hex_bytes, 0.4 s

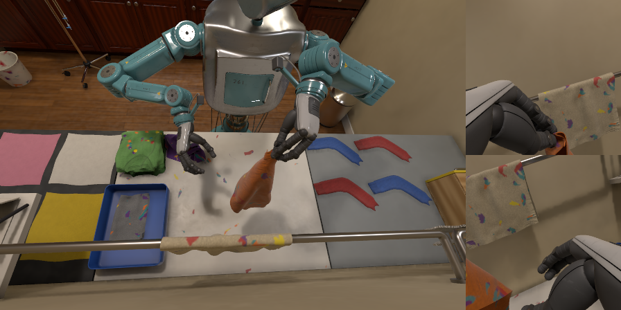R -32 602 273, 73 50 -46, -53 0 -85, 50, tips 15 14 124, 21 79 126, 4 79 126. L 134 400 209, -45 78 -43, -17 40 90, 0, tips 12 -38 125, 21 -48 125, 6 -48 126. Base. Camera 905, 8 89 45, 100 -9 0

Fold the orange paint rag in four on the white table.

8937E189874489D85A7988008008008008008008008008007E976084C87F876503FFF800800800800800800800800800800800800
